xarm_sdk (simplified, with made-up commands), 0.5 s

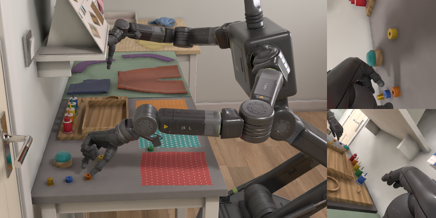R 641 -258 910, 27 50 -82, 39 72 57, 96, tips 15 -12 123, 21 106 124, 4 106 125, -13 107 122, -28 104 102. L 670 482 814, 58 40 -71, -56 83 0, 19, tips 15 -23 124, 15 -71 125, 6 -43 74, -10 -40 66, -21 -39 60. Base. Camera 580 1683 1478, -9 -92 -38, -99 10 0
right.set_servo_cartesian([641.0, -258.2, 909.7, 145.1, 0.0, 151.3])
right.set_gripper_position(850)
right.move_thumb(15.0, -12.1, 123.1)
right.move_index(21.1, 105.7, 124.2)
right.move_middle(4.0, 106.3, 125.3)
right.move_ring(-12.5, 106.7, 121.6)
right.move_little(-28.2, 104.4, 102.2)
left.set_servo_cartesian([670.4, 482.2, 814.2, 179.8, 44.8, -146.0])
left.set_gripper_position(169)
left.move_thumb(15.0, -22.9, 124.1)
left.move_index(15.3, -71.0, 125.4)
left.move_middle(5.9, -43.1, 73.6)
left.move_ring(-9.7, -40.3, 65.7)
left.move_little(-21.3, -39.1, 59.6)
base.move(0.0, 0.0, 0.0)

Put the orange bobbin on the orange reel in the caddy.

right.set_servo_cartesian([641.0, -258.1, 909.7, 145.1, -0.1, 151.3])
right.move_thumb(14.9, -12.0, 123.1)
left.set_servo_cartesian([670.6, 481.7, 803.3, 180.0, 45.2, -145.4])
left.set_gripper_position(171)
left.move_thumb(15.2, -22.7, 124.1)
left.move_index(15.2, -71.0, 125.4)
left.move_middle(5.8, -43.3, 73.3)
left.move_ring(-9.8, -40.3, 65.2)
left.move_little(-21.1, -39.1, 59.6)
